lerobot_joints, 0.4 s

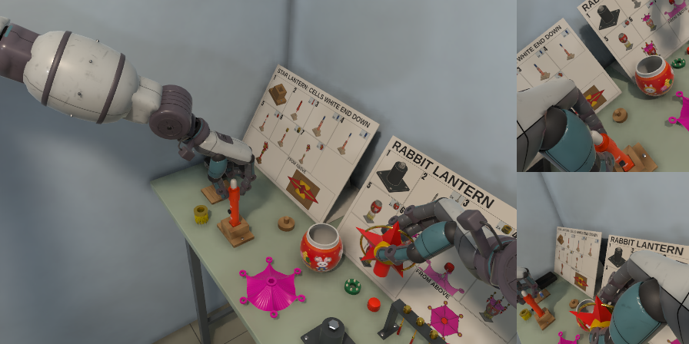R joints 37 61 -26 110 82 -47 39, 660 -255 272, -2 71 -71, 100 3 0, 28, tips 22 32 153, 30 80 154, 6 80 154. L joints 109 38 -124 91 79 -25 25, 769 122 144, -1 0 -100, -79 62 1, 9, tips 21 -37 152, 23 -78 154, 9 -55 79. Torso joints 546. Base. Camera 156 -290 770, 69 39 -61, 49 -87 0
{"right_j1.pos": 36.9, "right_j2.pos": 60.6, "right_j3.pos": -25.6, "right_j4.pos": 109.8, "right_j5.pos": 82.5, "right_j6.pos": -47.2, "right_j7.pos": 38.8, "right_grip.pos": 23, "right_thumb_x.pos": 21.8, "right_thumb_y.pos": 31.7, "right_thumb_z.pos": 153.0, "right_index_x.pos": 29.8, "right_index_y.pos": 80.0, "right_index_z.pos": 154.4, "right_middle_x.pos": 5.6, "right_middle_y.pos": 79.8, "right_middle_z.pos": 154.3, "left_j1.pos": 108.5, "left_j2.pos": 38.0, "left_j3.pos": -124.0, "left_j4.pos": 90.8, "left_j5.pos": 79.3, "left_j6.pos": -24.8, "left_j7.pos": 24.5, "left_grip.pos": 7, "left_thumb_x.pos": 20.7, "left_thumb_y.pos": -37.4, "left_thumb_z.pos": 152.5, "left_index_x.pos": 23.5, "left_index_y.pos": -78.1, "left_index_z.pos": 154.0, "left_middle_x.pos": 8.9, "left_middle_y.pos": -55.3, "left_middle_z.pos": 79.3, "t1.pos": 546.0, "forward.pos": 0.0, "left.pos": 0.0, "turn_left.pos": 0.0}

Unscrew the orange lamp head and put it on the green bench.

{"right_j1.pos": 36.9, "right_j2.pos": 60.7, "right_j3.pos": -25.5, "right_j4.pos": 109.8, "right_j5.pos": 82.5, "right_j6.pos": -47.2, "right_j7.pos": 38.8, "right_grip.pos": 11, "right_thumb_x.pos": 24.5, "right_thumb_y.pos": 54.8, "right_thumb_z.pos": 146.8, "right_index_x.pos": 29.8, "right_index_y.pos": 64.2, "right_index_z.pos": 149.5, "right_middle_x.pos": 5.8, "right_middle_y.pos": 72.5, "right_middle_z.pos": 151.3, "left_j1.pos": 105.8, "left_j2.pos": 38.0, "left_j3.pos": -118.9, "left_j4.pos": 96.2, "left_j5.pos": 51.3, "left_j6.pos": -42.2, "left_j7.pos": 68.8, "left_grip.pos": 0, "left_thumb_x.pos": 25.7, "left_thumb_y.pos": -58.4, "left_thumb_z.pos": 146.5, "left_index_x.pos": 26.7, "left_index_y.pos": -57.5, "left_index_z.pos": 147.1, "left_middle_x.pos": 8.9, "left_middle_y.pos": -56.3, "left_middle_z.pos": 78.3, "t1.pos": 545.3, "forward.pos": -0.1, "left.pos": 0.0, "turn_left.pos": 0.0}
